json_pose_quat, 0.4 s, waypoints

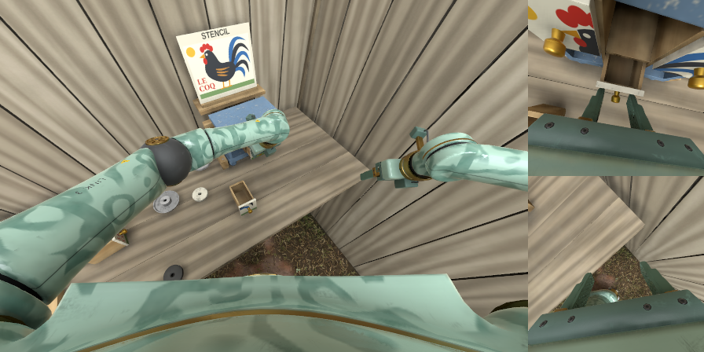R 405 -359 1011, 42 -1 -91, 0 -100 1, 82. L 577 4 936, 36 21 -91, 50 -86 0, 40. Base. Camera 110 -2 1454, 56 -1 -83, -2 -100 0
{"right": {"position": [0.405, -0.359, 1.011], "rotation": [0.005, 0.977, 0.001, 0.215], "gripper": 0.082}, "left": {"position": [0.577, 0.004, 0.936], "rotation": [0.055, -0.943, -0.254, -0.207], "gripper": 0.040}, "base": [0.000, 0.000, 0.000]}

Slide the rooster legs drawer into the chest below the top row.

{"right": {"position": [0.404, -0.359, 1.012], "rotation": [0.004, 0.977, 0.008, 0.215], "gripper": 0.083}, "left": {"position": [0.607, 0.023, 0.937], "rotation": [0.052, -0.945, -0.251, -0.202]}, "base": [0.000, 0.000, -0.001]}
